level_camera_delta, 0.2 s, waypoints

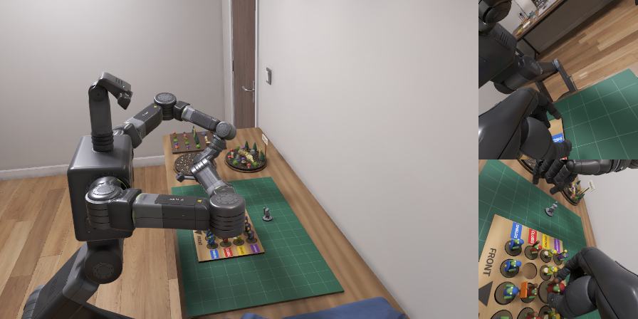R -78 766 1272, 16 99 -6, 28 1 96, 5, tips 15 31 124, 16 60 125, 6 44 70, -10 41 62, -22 40 56. L -160 748 1490, 0 100 -1, 91 0 42, 22, tips 14 -21 124, 15 -73 126, 6 -43 74, -10 -40 66, -22 -39 60. Base. Camera 875, 0 41 91, 100 1 0

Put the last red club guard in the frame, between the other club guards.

R480530550499527496495t500504499i500497499m500500500r500500500l500500500 L492482552501468500499t500500500i499500500m501501499r500500500l501500500 B500500500
